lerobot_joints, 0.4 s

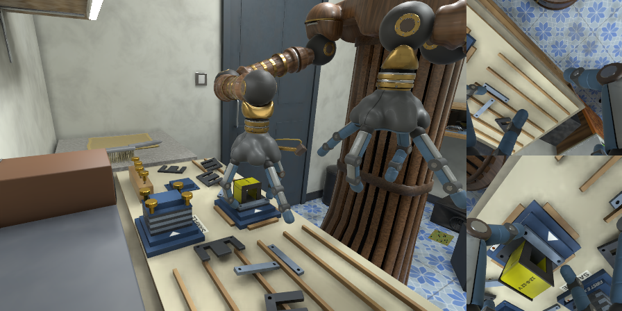R joints 8 71 -86 89 71 -94 77, 622 146 72, 0 0 -100, 100 5 0, 88, tips 0 -54 179, 144 0 159, 0 54 179, -146 0 158. L joints 82 90 -92 136 88 -89 58, 463 366 185, 0 0 -100, -100 -6 0, 88, tips 0 54 179, 146 0 157, 0 -54 179, -146 0 158. Torso joints 367. Camera 951 688 391, -42 -85 -31, -90 44 2
{"right_j1.pos": 7.5, "right_j2.pos": 71.4, "right_j3.pos": -85.7, "right_j4.pos": 89.1, "right_j5.pos": 70.7, "right_j6.pos": -93.8, "right_j7.pos": 77.3, "right_grip.pos": 45, "right_thumb_x.pos": 0.0, "right_thumb_y.pos": -54.0, "right_thumb_z.pos": 178.5, "right_index_x.pos": 144.0, "right_index_y.pos": 0.0, "right_index_z.pos": 159.4, "right_middle_x.pos": -0.1, "right_middle_y.pos": 54.0, "right_middle_z.pos": 178.6, "right_ring_x.pos": -145.6, "right_ring_y.pos": 0.0, "right_ring_z.pos": 157.6, "left_j1.pos": 81.6, "left_j2.pos": 89.7, "left_j3.pos": -92.1, "left_j4.pos": 136.4, "left_j5.pos": 88.2, "left_j6.pos": -88.6, "left_j7.pos": 58.0, "left_grip.pos": 45, "left_thumb_x.pos": 0.0, "left_thumb_y.pos": 53.7, "left_thumb_z.pos": 178.9, "left_index_x.pos": 145.6, "left_index_y.pos": 0.0, "left_index_z.pos": 157.5, "left_middle_x.pos": 0.2, "left_middle_y.pos": -53.8, "left_middle_z.pos": 178.6, "left_ring_x.pos": -145.9, "left_ring_y.pos": 0.0, "left_ring_z.pos": 157.7, "t1.pos": 366.7}

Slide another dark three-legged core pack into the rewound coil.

{"right_j1.pos": 10.1, "right_j2.pos": 73.6, "right_j3.pos": -84.2, "right_j4.pos": 92.9, "right_j5.pos": 73.3, "right_j6.pos": -96.5, "right_j7.pos": 79.6, "right_grip.pos": 45, "right_thumb_x.pos": 0.0, "right_thumb_y.pos": -53.7, "right_thumb_z.pos": 178.5, "right_index_x.pos": 145.7, "right_index_y.pos": 0.0, "right_index_z.pos": 157.7, "right_middle_x.pos": -0.1, "right_middle_y.pos": 53.6, "right_middle_z.pos": 178.8, "right_ring_x.pos": -145.6, "right_ring_y.pos": 0.0, "right_ring_z.pos": 157.5, "left_j1.pos": 81.6, "left_j2.pos": 89.8, "left_j3.pos": -92.0, "left_j4.pos": 136.4, "left_j5.pos": 88.3, "left_j6.pos": -88.6, "left_j7.pos": 58.1, "left_grip.pos": 45, "left_thumb_x.pos": 0.0, "left_thumb_y.pos": 53.9, "left_thumb_z.pos": 178.7, "left_index_x.pos": 145.9, "left_index_y.pos": 0.0, "left_index_z.pos": 157.2, "left_middle_x.pos": 0.3, "left_middle_y.pos": -53.7, "left_middle_z.pos": 178.7, "left_ring_x.pos": -145.9, "left_ring_y.pos": 0.0, "left_ring_z.pos": 157.9, "t1.pos": 365.7}
